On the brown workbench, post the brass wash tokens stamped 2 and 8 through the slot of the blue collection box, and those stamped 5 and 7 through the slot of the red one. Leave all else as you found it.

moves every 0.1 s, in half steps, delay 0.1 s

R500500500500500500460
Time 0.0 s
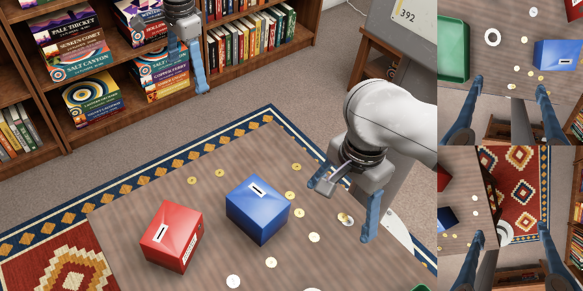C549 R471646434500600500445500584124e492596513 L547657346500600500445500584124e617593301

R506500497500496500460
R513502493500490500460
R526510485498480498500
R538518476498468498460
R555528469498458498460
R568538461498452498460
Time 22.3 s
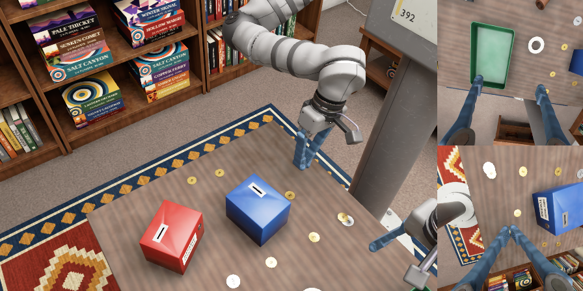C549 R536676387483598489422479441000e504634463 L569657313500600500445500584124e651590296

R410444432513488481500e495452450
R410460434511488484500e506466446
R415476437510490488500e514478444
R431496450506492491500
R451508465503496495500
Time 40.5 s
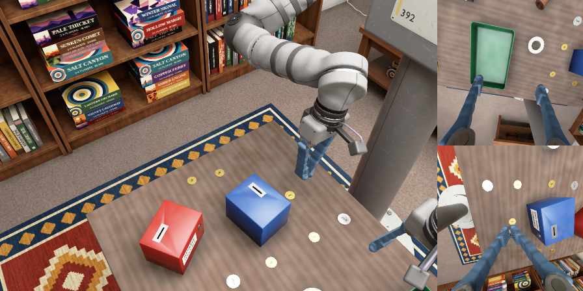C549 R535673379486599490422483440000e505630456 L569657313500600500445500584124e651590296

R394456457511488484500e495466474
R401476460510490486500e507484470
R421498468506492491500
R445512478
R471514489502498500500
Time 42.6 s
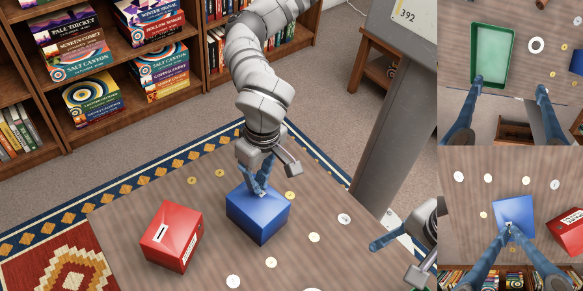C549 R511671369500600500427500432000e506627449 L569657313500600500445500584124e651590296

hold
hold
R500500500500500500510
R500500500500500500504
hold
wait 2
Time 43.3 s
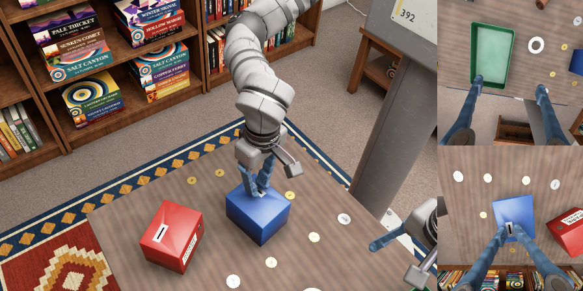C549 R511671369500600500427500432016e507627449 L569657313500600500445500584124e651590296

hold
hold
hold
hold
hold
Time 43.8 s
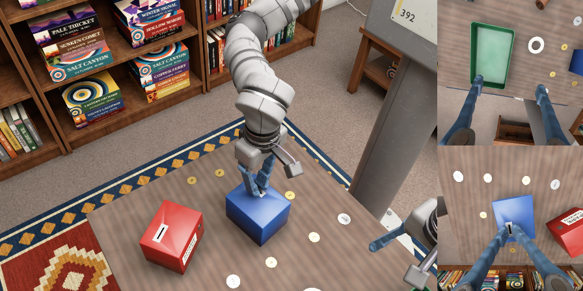C549 R511671369500600500427500432010e507627449 L569657313500600500445500584124e651590296

hold
hold
hold
hold
hold
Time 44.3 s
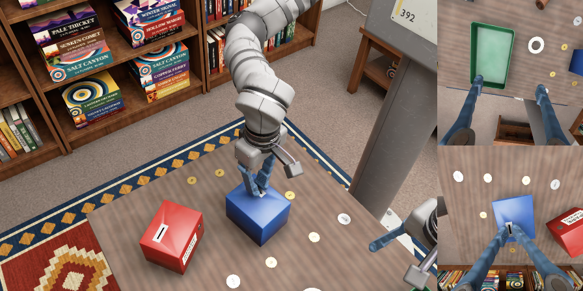C549 R511671369500600500427500432010e507627449 L569657313500600500445500584124e651590296

hold
hold
hold
hold
hold
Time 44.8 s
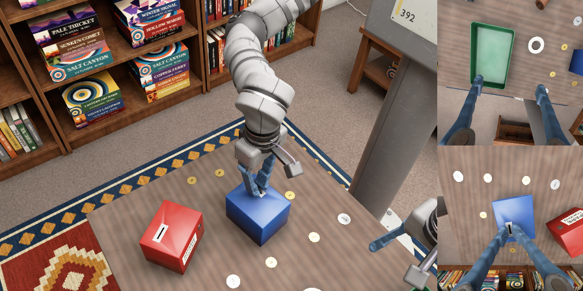C549 R511671369500600500427500432010e507627449 L569657313500600500445500584124e651590296

hold
hold
hold
R500492500
R500486500500498500490
R494480503500494498500
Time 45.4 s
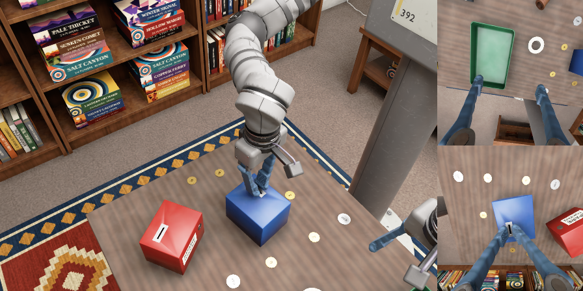C549 R511671369500600500427500432010e506627449 L569657313500600500445500584124e651590296

R489482508502486498500
R480482514502476498500
R471484518502464498500
R462488524502458498500e485486519
R453494529504454497500
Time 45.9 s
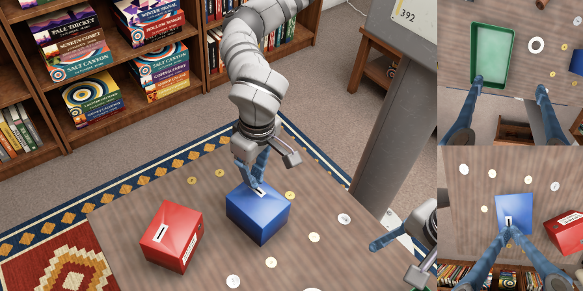C549 R508667370501600500436501423000e505625450 L569657313500600500445500584124e651590296

R447504534504452497500
R444514535504452497500e487500529
R446524535502452498500e491508528
R447530534502452498500e499516525
R449534532502450498500e506528519
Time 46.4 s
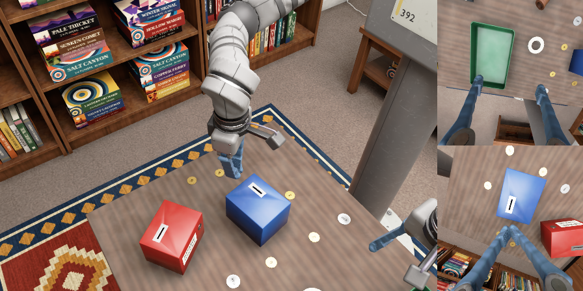C549 R497668377502600503466504406000e502624456 L569657313500600500445500584124e651590296

R451538532504450497500
R451540532504452497500e505522515
R455544531504452497500e503518516
R455544529502452498500
R458546526502452498500
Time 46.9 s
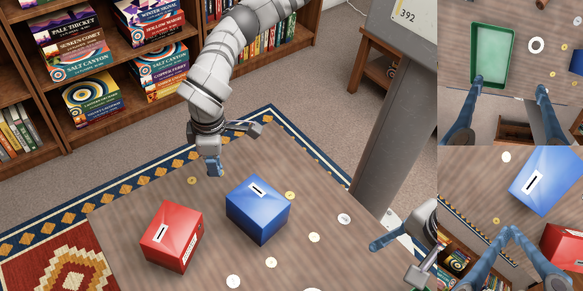C549 R487676384504600506501506400000e503629459 L569657313500600500445500584124e651590296

R462544524502452498500
R465540521502452500500
R473534517502452500500
R478528514502454500500
R486522511502462498500
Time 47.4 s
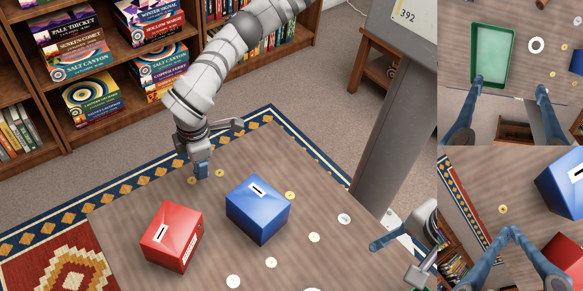C549 R479685389503600509536507407000e505634460 L569657313500600500445500584124e651590296

R489516506502472500500
R494508503500484500500
R498504500
hold
hold
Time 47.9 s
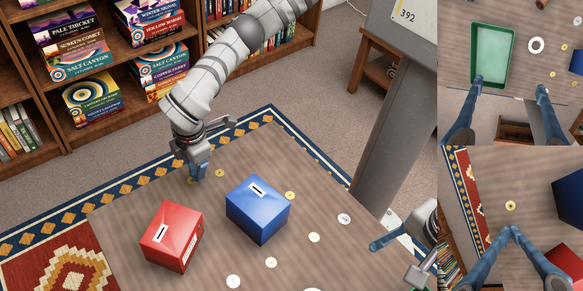C549 R476688390502599510553507416000e506635460 L569657313500600500445500584124e651590296

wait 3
R496516499
R491530496
R493536495
R495528497
R495516505
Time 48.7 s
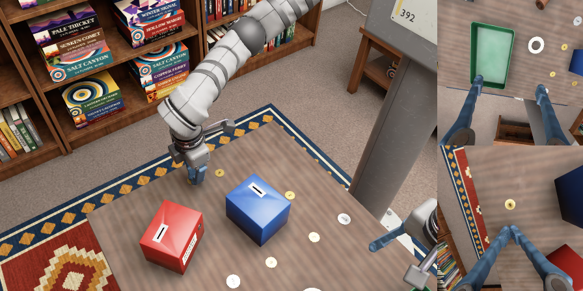C549 R475692389502599510553507416000e507637459 L569657313500600500445500584124e651590296

R492506514
R483506528
R475504539
R470504548
R470504548
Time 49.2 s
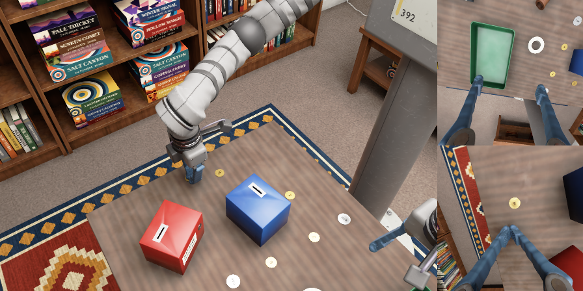C549 R473693392502600510554507416000e507637461 L570657313500600500445500584124e651590296

R477504541
R483504530
R491504518
hold
hold
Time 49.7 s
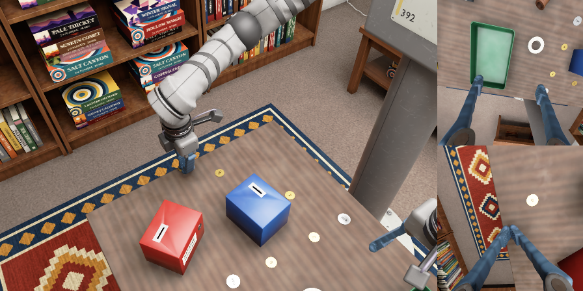C549 R469693400502600510554507416000e505638467 L569657313500600500445500584124e651590296

hold
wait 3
R500496500
R498490500500500498527
R496486501489500496500e501506514
R492486501478500492500
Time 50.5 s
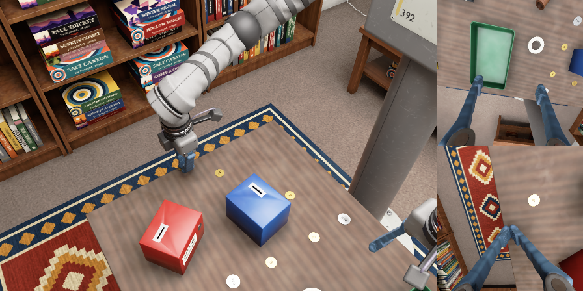C549 R468693400502599510554507416000e505637468 L569657313500600500445500584124e651590296

R491490504471502487500
R488492502467502486500
R488496502467502486500
R488498500465500486500
R490504500465500486500
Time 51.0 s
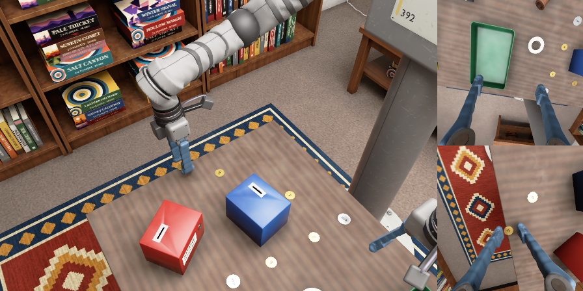C549 R466691401510599491553487416033e505641475 L569657313500600500445500584124e651590296

R491510498467500488500
R497518496478500490500
R501522494
R506518489
R510510486
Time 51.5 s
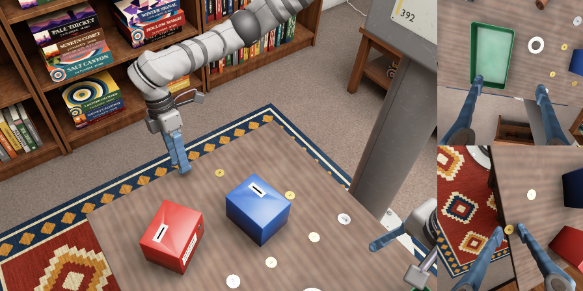C549 R465693400519594472551466421033e507645481 L569657313500600500445500584124e651590296

R508498488
R504486491
R501480496
R502480498500500500467
R502484498
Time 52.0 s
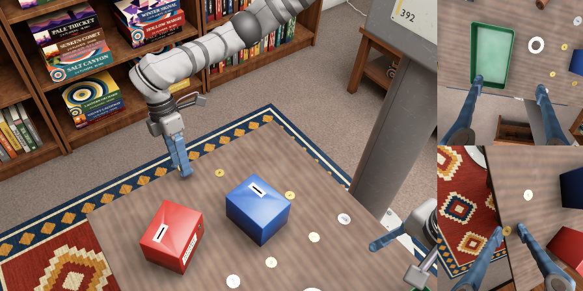C549 R466693398519594472551466421033e508645480 L569657313500600500445500584124e651590296

R502490498
hold
hold
hold
hold
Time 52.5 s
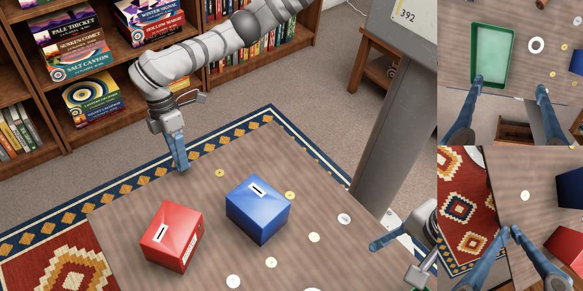C549 R467690398519594471551466421001e507644480 L569657313500600500445500584124e651590296

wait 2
R499486492499498504500
R498472480500492508500
R495446460499484514500
R493428440500476520500
R491414420501472524500
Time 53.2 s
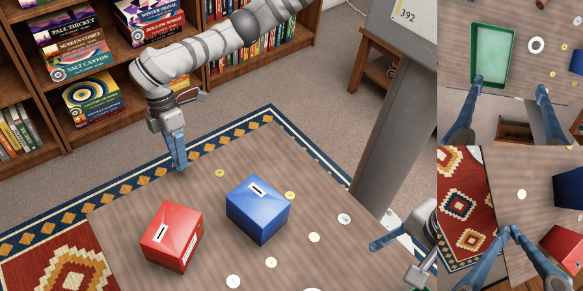C549 R466686395516595472555467423000e506642478 L569657313500600500445500584124e651590296

R490410406501468528500
R488416392499468529500
R488426384497466529500
R487442376498466531500
R486456370498468531500
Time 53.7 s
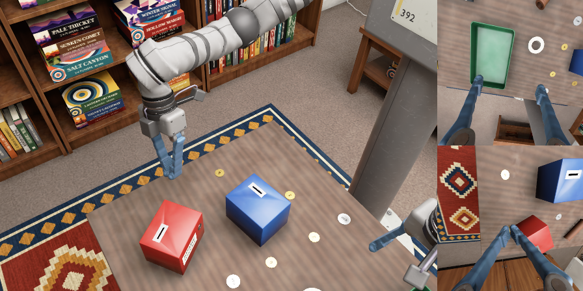C549 R464669375504596474576480438000e504631460 L569657313500600500445500584124e651590296

R486478370500468531500
R487496378497470529500
R490510404499476525500
R491514432497484519500
R495512462
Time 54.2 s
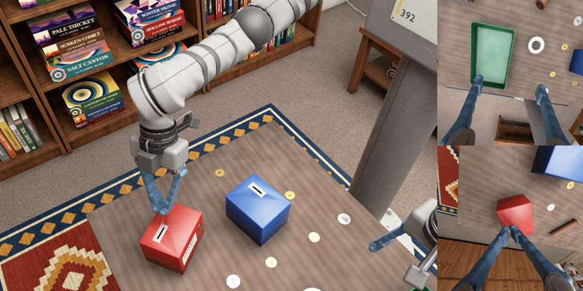C549 R462664349492596473590496458000e509617438 L569657313500600500445500584124e651590296

R497508482
hold
hold
hold
hold
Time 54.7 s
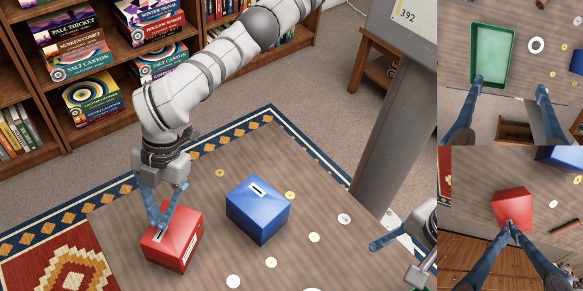C549 R461666345488595472592500461000e511615434 L569657313500600500445500584124e651590296

hold
R497504493
R495508485
R495512483
R498514488
R497512496
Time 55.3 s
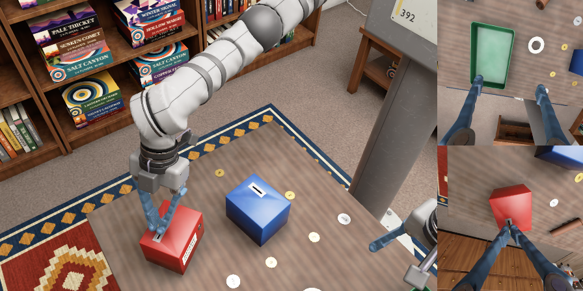C549 R460667343488595472592500461000e513613431 L569657313500600500445500584124e651590296

R500512498
R500512500
R500510500
R500510500
R500510500
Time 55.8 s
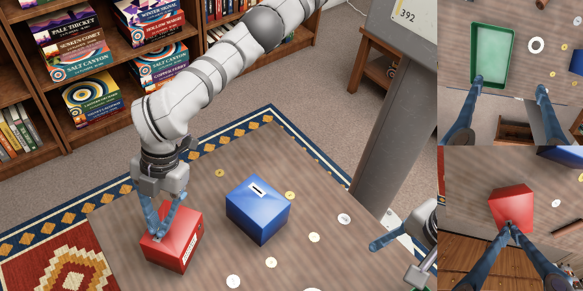C549 R460670342488595472592500461000e513613431 L569657313500600500445500584124e651590296

hold
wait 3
R500500500500500500510
R500500500500500500504
hold
hold
